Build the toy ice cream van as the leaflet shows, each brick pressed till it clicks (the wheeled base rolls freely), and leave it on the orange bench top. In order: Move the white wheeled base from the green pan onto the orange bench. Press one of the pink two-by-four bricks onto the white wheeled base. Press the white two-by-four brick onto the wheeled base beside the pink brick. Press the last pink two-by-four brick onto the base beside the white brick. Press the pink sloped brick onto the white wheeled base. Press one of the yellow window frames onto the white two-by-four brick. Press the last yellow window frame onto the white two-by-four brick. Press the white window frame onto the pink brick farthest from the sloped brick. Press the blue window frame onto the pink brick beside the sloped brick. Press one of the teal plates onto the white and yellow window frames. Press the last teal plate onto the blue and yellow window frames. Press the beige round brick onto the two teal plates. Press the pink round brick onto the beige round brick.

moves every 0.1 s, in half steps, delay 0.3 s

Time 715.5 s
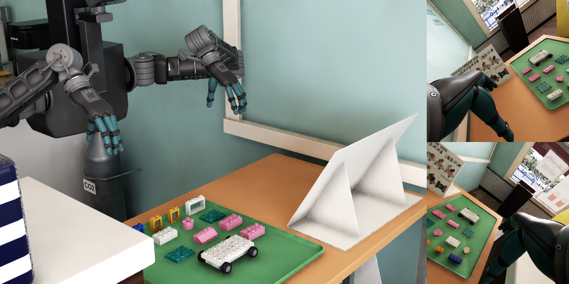C520 R426617580500600500573500431096t515488623i521606624m504606625r487607622e332617590 L500624671500600500428500569096t515512623i521394624m504394625r487393622e510612768

hold
R500496500 L500496500
R500488500e500488500 L500488500e500488500
R500478500e500476500 L500478500e500476500
R500468500e500466500 L500468500e500468500
R500458500e504464500 L500460500e500464498
R500448500e506456498 L500448500e502454496
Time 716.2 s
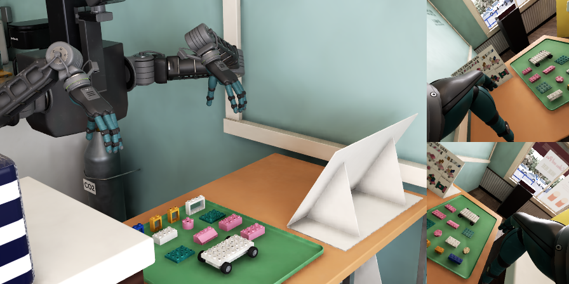C520 R426615580500600500573500431096t515488623i521606624m504606625r487607622e332614590 L500622671500600500428500569096t515512623i521394624m504394625r487393622e510609768

R500454500e502456500 L500452500e500456498
R500456500e500456500 L500456500e500456500
R500456500e500454500 L500456500e500454500
R500454500e500454500 L500456500e500454500
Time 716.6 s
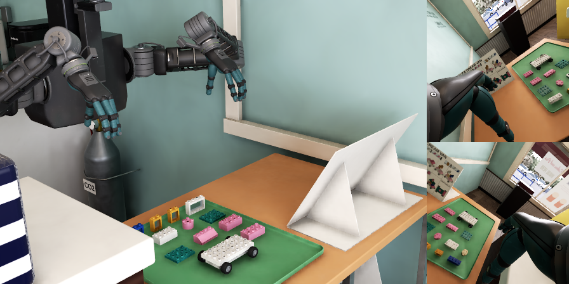C520 R427605580500600500573500431096t515488623i521606624m504606625r487607622e332606590 L500612671500600500428500569096t515512623i521394624m504394625r487393622e510600767

R500456500e498456500 L500456500e500456500
R500460500e498458500 L500460500e500458500
R500460500e500460500 L500460500e500460500
R500460500e500462500 L500460500e500462500
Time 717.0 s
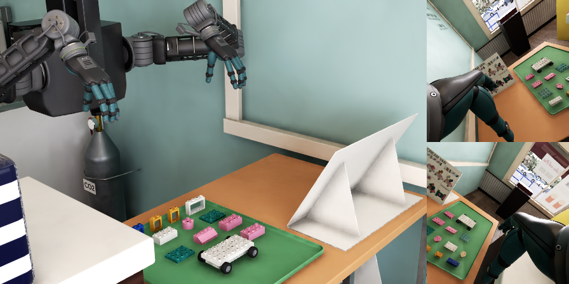C520 R427595580500600500573500431096t515488623i521606624m504606625r487607622e332596590 L500602671500600500428500569096t515512623i521394624m504394625r487393622e510591767

R500460500e500460500 L500458500e500460500
R500462500e500462500 L500462500e500462500
R500464500e500464500 L500464500e500464500
R500466500e500466500 L500466500e500466500
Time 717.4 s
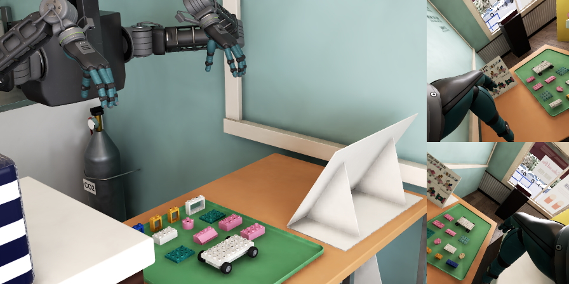C520 R427586580500600500573500431096t515488623i521606624m504606625r487607622e332587590 L500593671500600500428500569096t515512623i521394624m504394625r487393622e510582767

R500468500e500466500 L500468500e500466500
R500468500e500466500 L500466500e500466500
R500468500e500468500 L500468500e500468500
R500470500e500470500 L500470500e500470500
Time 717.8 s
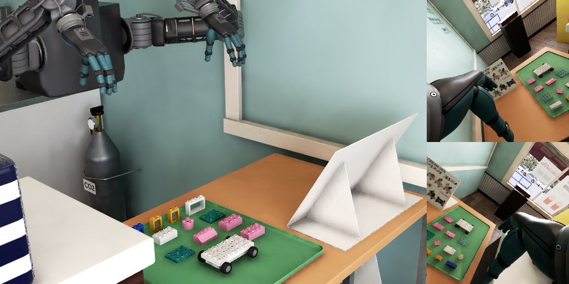C520 R427579580500600500573500431096t515488623i521606624m504606625r487607622e332580590 L500586671500600500428500569096t515512623i521394624m504394625r487393622e510574767

R500472500e500472500 L500472500e502472502
R500468500e498466500 L500468500e502464502
R500468500e496462502 L500468500e500462504
R500476500e494468502 L500476500e500470504
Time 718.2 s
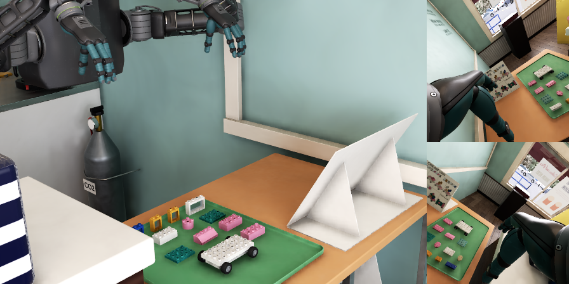C520 R426572580500600500573500431096t515488623i521606624m504606625r487607622e332573590 L500579671500600500428500569096t515512623i521394624m504394625r487393622e510568767

R500488500e498484500 L500488500e500484500
Re498494500
hold
hold
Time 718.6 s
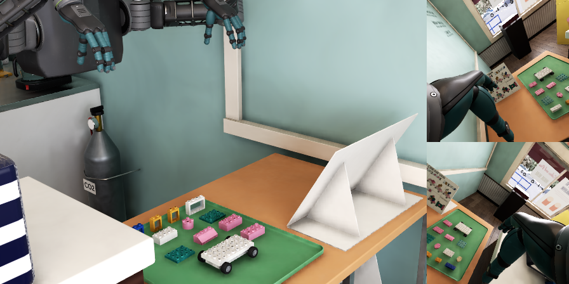C520 R427567580500600500573500431096t515488623i521606624m504606625r487607622e331567590 L500574671500600500428500569096t515512623i521394624m504394625r487393622e510561768

hold
hold
L500500500
L500504498500502502500
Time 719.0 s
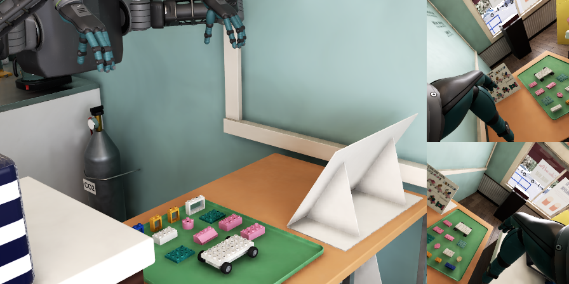C520 R427567580500600500573500431096t515488623i521606624m504606625r487607622e331567590 L500574671500600500428500569096t515512623i521394624m504394625r487393622e510561768

L500514494500506504500e500514498
L498524490502510506500e500522498
L499532486502514508500e500530498
L499538482500518512500e498532498
L499550480499520514500e498540502
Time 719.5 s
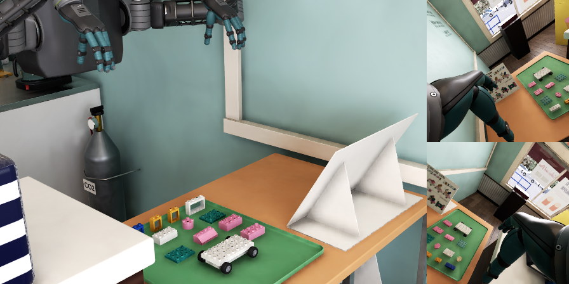C520 R427568580500600500573500431096t515488623i521606624m504606625r487607622e332567590 L500577670498600500430498571096t515512623i521394624m504394625r487393622e510564768

L499556478499522514500e496546500
L499564478497524516500e494550504
L497570478493526518500e490556508
L501576480491526518500e488558511
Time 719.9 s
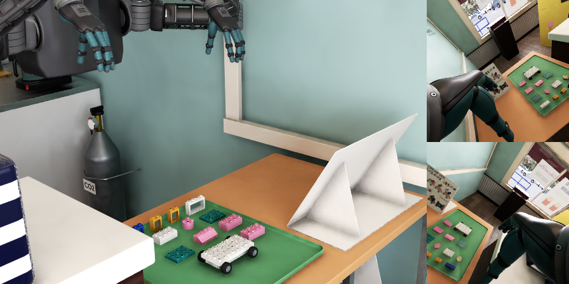C520 R427568580500600500573500431096t515488623i521606624m504606625r487607622e332567590 L500586666489599501441492580096t515512623i521394624m504394625r487393622e509572767

L501580482489524516500e483560513
L503586486487522515500e479564517
L502590490485518515500e477562521
L504592494485516513500e475558523
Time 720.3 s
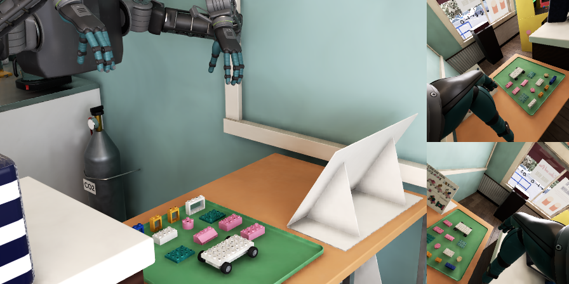C520 R427567580500600500573500431096t515488623i521606624m504606625r487607622e332567590 L499601661477597500458490590096t515512623i521394624m504394625r487393622e506584769

L508594498484512511500e471558525
L510596502484510511500e467556529
L510596510484506509500e465552531
L511594514484502505500e465546533
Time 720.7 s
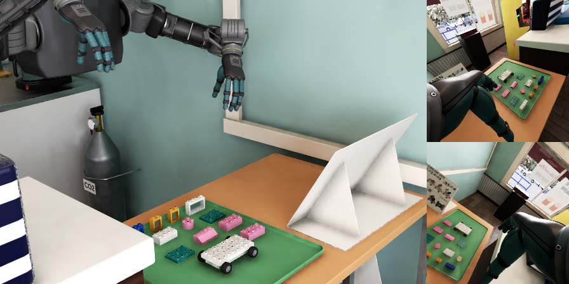C520 R427567580500600500573500431096t515488623i521606624m504606625r487607622e332567590 L499620659466594494472496596096t515512623i521394624m504394625r487393622e501597774

L511594520486500503500e465542535
L511588524488498502500e465536533
L511582526490496500500e467532531
L511574528492494498500e469526529
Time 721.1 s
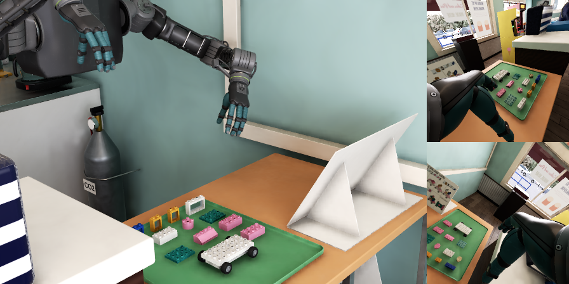C520 R427567580500600500573500431096t515488623i521606624m504606625r487607622e332567590 L501640661460590484475506597096t515512623i521394624m504394625r487393622e493607781

L509566528494496498500e471522527
L507556526494496498500
L505546522496496498500
L505534518498496496500
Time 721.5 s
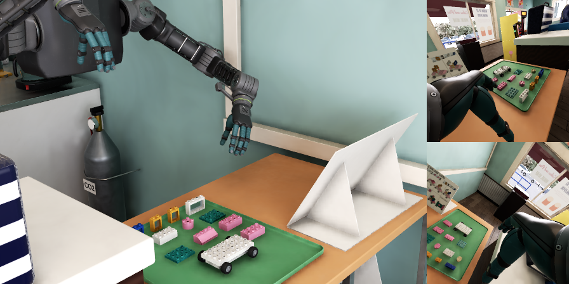C520 R427567580500600500573500431096t515488623i521606624m504606625r487607622e332567590 L503657667461589476472513595096t515512623i521394624m504394625r487393622e487613787

L504522512
L502512506
L500504502
hold
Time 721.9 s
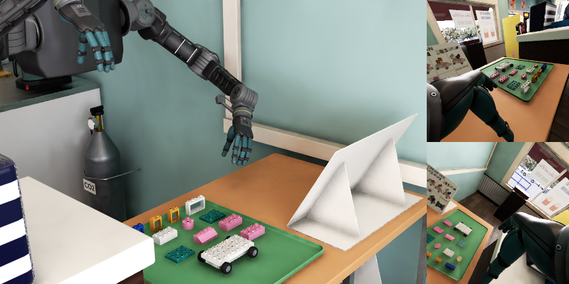C520 R427567580500600500573500431096t515488623i521606624m504606625r487607622e332567590 L505666671464589473470516594096t515512623i521394624m504394625r487393622e484615790

hold
hold
B502500504
B509500516
B518500533
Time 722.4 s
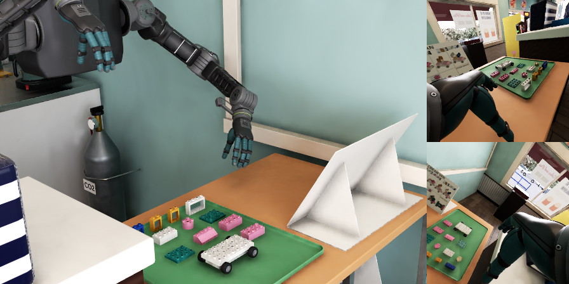C520 R427567580500600500573500431096t515488623i521606624m504606625r487607622e332567590 L505667672464589473470516594096t515512623i521394624m504394625r487393622e483615790

B527499549
B533498561
B536497566
B536495566
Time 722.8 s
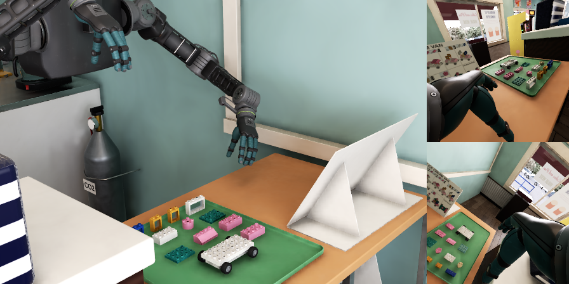C520 R444567580500600500579500438096t515488623i521606624m504606625r487607622e348567582 L513667678467589470462516591096t515512623i521394624m504394625r487393622e482615794

B533494561
B527494551
B519494537
B509497519
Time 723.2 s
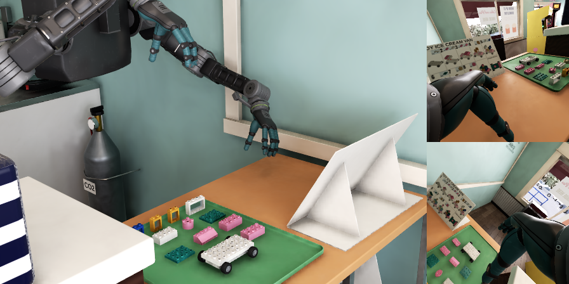C520 R480567584499600500589500454096t515488623i521606624m504606625r487607622e386567567 L530667693473589464445516582096t515512623i521394624m504394625r487393622e477615801

hold
hold
hold
hold
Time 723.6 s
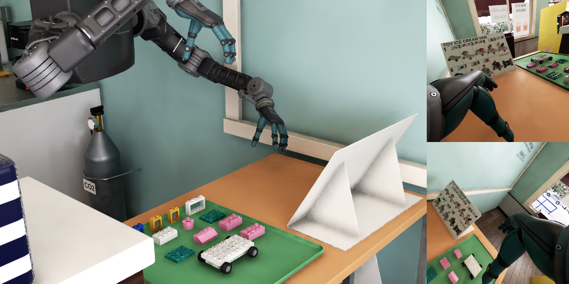C520 R493567586499600500592500461096t515488623i521606624m504606625r487607622e400567563 L535667699476589462439516578096t515512623i521394624m504394625r487393622e474615803

hold
hold
hold
hold
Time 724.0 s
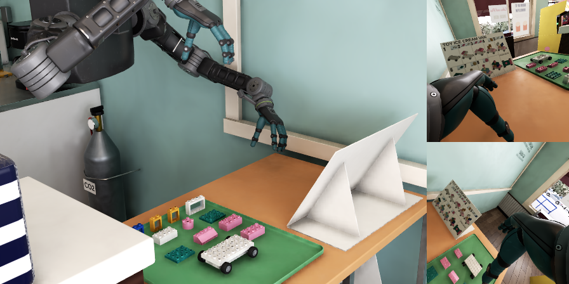C520 R492567587500600500592500461096t515488623i521606624m504606625r487607622e400567563 L534667699475589462440516578096t515512623i521394624m504394625r487393622e474615803

hold
Ri501500500r500489501
Ri502500500m501500500r500458494
Ri502500500m502500500r502437467
Rm502500500r503450448
Rr502479458
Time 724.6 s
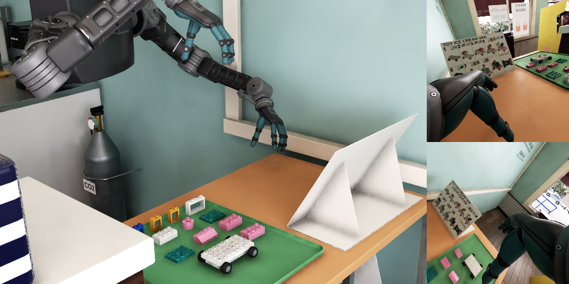C520 R492567587500600500592500461096t515488623i522605624m504606625r487589622e400567563 L534667699475589462440516578096t515512623i521394624m504394625r487393622e474615803

Rr501497480
Rr500499493
Rt500501500i500499500m500499500r500500495
R500508498t500512501i500487501m500488500
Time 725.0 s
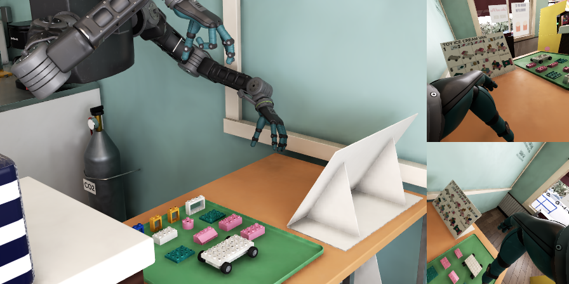C520 R492567587500600500592500461096t515488623i523606624m506606625r490540571e400567563 L534667699475589462440516578096t515512623i521394624m504394625r487393622e474615803

R502522496500502500500i501492501
R502546492500504500500t500507501i501494500m500490500
R504572488500508500500t500504500i500497500
R505594486500510500500t500510501i500493501m500495500r500500499
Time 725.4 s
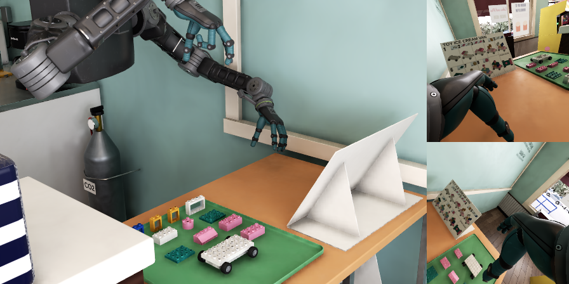C520 R492569586500600500592500460084t515497624i523596625m506597625r490540566e399568563 L534667699475589462440516578096t515512623i521394624m504394625r487393622e474615803

R507604484500510500500t500501500i500499500m500499500r500501500
R507608482500510500500t500499500i500500499
R507610482500510500500i500501500
R507610482500510498500
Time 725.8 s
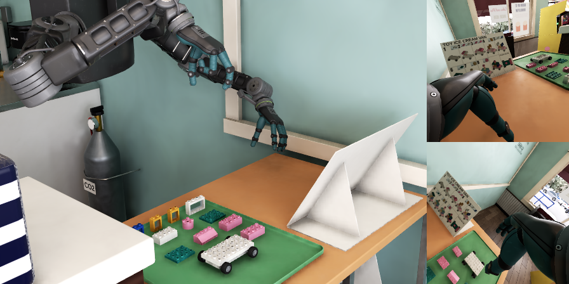C520 R494588583499600500589501454072t515505625i524591626m506591625r490540566e393573563 L534667699475589462440516578096t515512623i521394624m504394625r487393622e474615803

R507608482500510498500r500499500e482522503
R507608482500510500500e488520504
R509608482500512500500
R509610482500512498500
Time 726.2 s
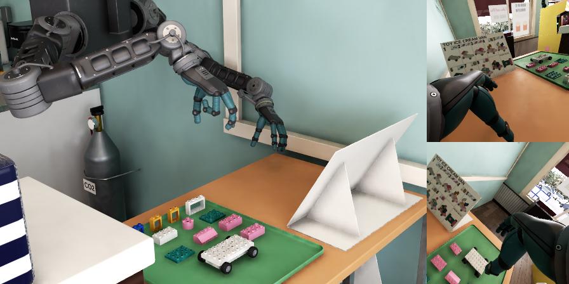C520 R495611580500600500585500448076t515501625i524592626m506592625r490541566e388579563 L534667699475589462440516578096t515512623i521394624m504394625r487393622e474615803

R507610482500510498500
R505610482500510500500
R507608482500510500500
R509608484498510500500
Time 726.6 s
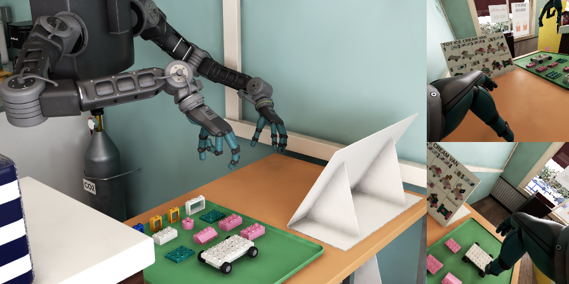C520 R497635576500600500581500441076t515501625i524592626m506592625r490540566e388586565 L534667699475589462440516578096t515512623i521394624m504394625r487393622e474615803

R509608482498510498500e517536515
R509604478500510498500
R509594472500510500500
R509572476500508500500
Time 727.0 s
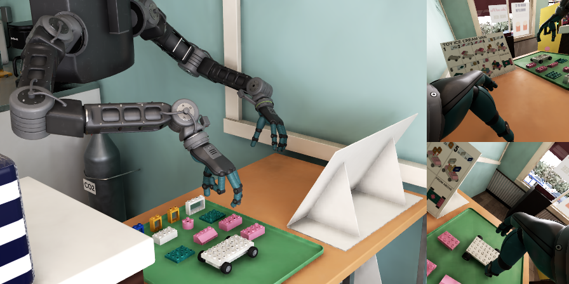C520 R498659572500600500576500435076t515501625i524592626m506592625r490540566e391594568 L534667699475589463440516578096t515512623i521394624m504394625r487393622e474615803

R507546482
R504522488498504498500
R502510494
R500504498500500500500
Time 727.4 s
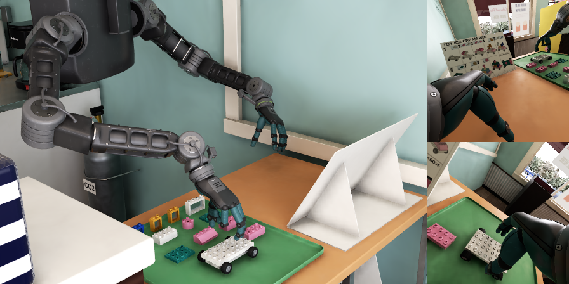C520 R500674567500600501573501431076t515501625i524592626m506592625r490540566e395600571 L534667699475589463440516578096t515512623i521394624m504394625r487393622e474615803

hold
hold
hold
R502500500
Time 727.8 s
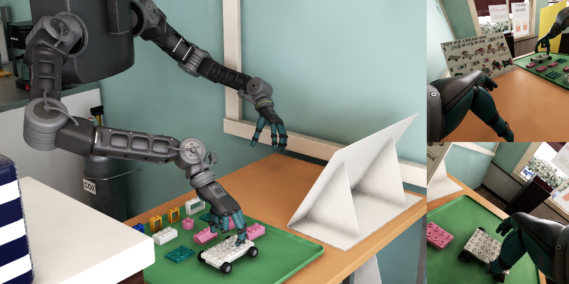C520 R500676566500600500572500431076t515501625i524592626m506592625r490540566e395601572 L534667699475589462440516578096t515512623i521394624m504394625r487393622e474615803

R502508498
R502518496
R502532498
R502542498
R500538500
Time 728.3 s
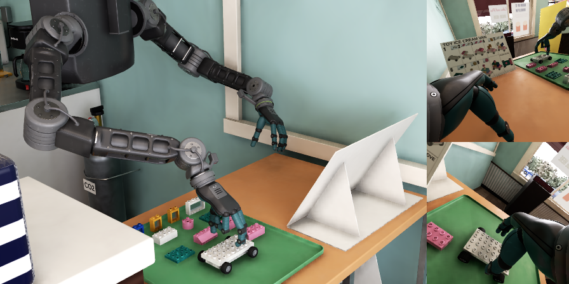C520 R500677566500600500572500431076t515501625i524592626m506592625r490540566e395602572 L534667699475589462440516578096t515512623i521394624m504394625r487393622e474615803

R500526500
R500512500
hold
hold
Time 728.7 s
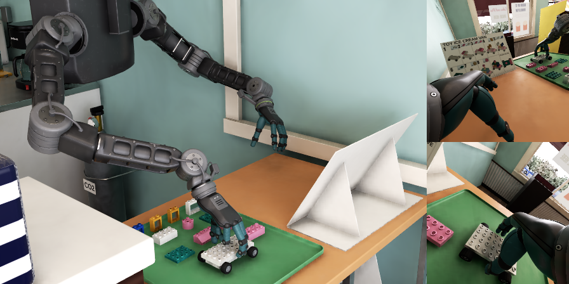C520 R501684566500600500572500431076t515501625i524592626m506592625r490540566e397605575 L534667699475589462440516578096t515512623i521394624m504394625r487393622e474615803

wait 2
Rt500504500i500497500m500495500
hold
Rm500495500
Rt500503500i500497500m500495500
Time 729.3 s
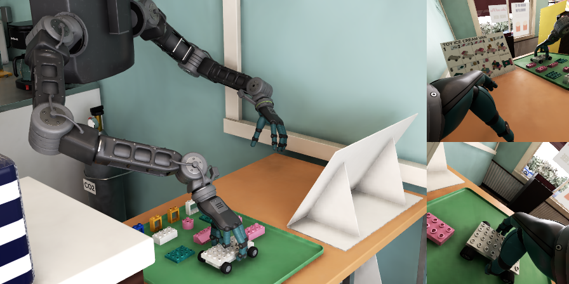C520 R501685566500600500572500431074t515502625i524591626m506591625r490540566e397605575 L534667699475589462440516578096t515512623i521394624m504394625r487393622e474615803

Rt500503500m500495500
Rt500504500i500497500m501500500
Ri500497500m500502500
Rt500504500
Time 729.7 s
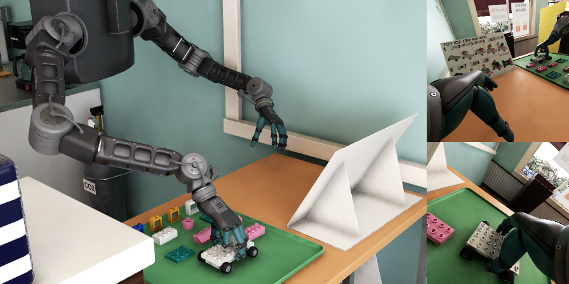C520 R501685566500600500572500431065t515506625i524587626m506585626r490540566e397605575 L534667699475589462440516578096t515512623i521394624m504394625r487393622e474615803

Rt500499500i500497500
Rt500502500i500500499m500498500
Rt500510499i500496499m500494499r500501498
Rt501519498i499493499m500490498r500500497
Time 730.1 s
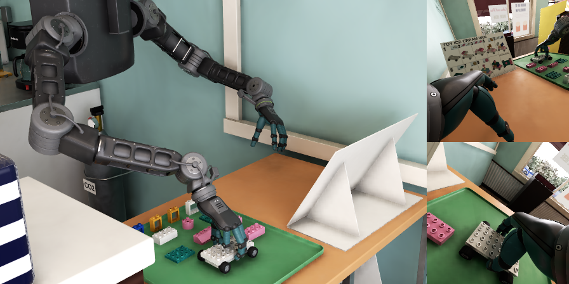C520 R501685566500600500572500431063t515508625i524585626m506587625r490540566e397605575 L534667699475589462440516578096t515512623i521394624m504394625r487393622e474615803

Rt501520498i499491500m500491498r500500497
Rt501521497i499488499m500488498r500500497
R500492500r500500497
R500480500r500500497
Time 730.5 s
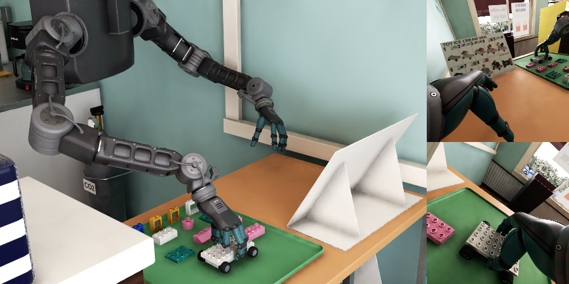C520 R501685566500600500572500431059t515511624i523585625m506584625r490540563e397605575 L534667699475589462440516578096t515512623i521394624m504394625r487393622e474615803

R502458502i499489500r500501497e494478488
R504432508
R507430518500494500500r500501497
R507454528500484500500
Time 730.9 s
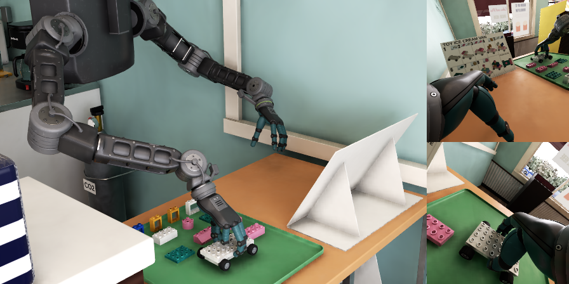C520 R501681566500600500572500431058t515510624i523584625m506584625r490541560e396603573 L534667699475589462440516578096t515512623i521394624m504394625r487393622e474615803

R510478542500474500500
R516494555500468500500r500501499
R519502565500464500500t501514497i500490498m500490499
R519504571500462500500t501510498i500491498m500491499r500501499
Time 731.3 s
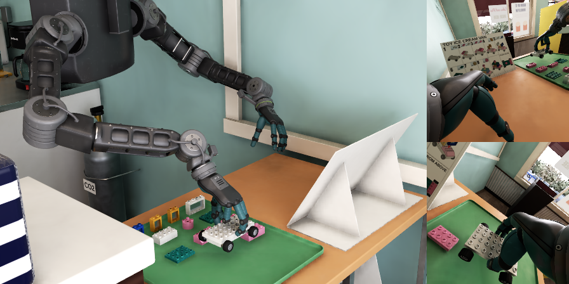C520 R502670572500600500579500439036t516524623i523576625m506576624r490542557e395599571 L534667699475589462440516578096t515512623i521394624m504394625r487393622e474615803

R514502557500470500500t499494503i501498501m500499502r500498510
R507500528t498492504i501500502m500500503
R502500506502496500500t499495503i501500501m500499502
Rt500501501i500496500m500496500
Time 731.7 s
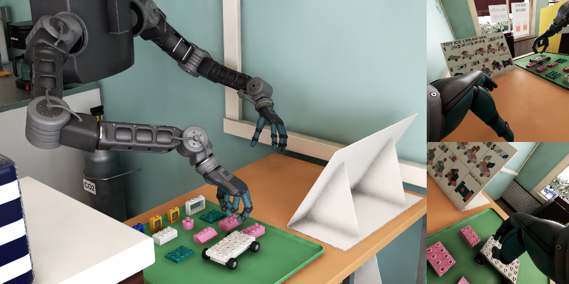C520 R506671585500600499592499461016t516536621i523567624m506566623r490542558e397600572 L534667699475589462440516578096t515512623i521394624m504394625r487393622e474615803

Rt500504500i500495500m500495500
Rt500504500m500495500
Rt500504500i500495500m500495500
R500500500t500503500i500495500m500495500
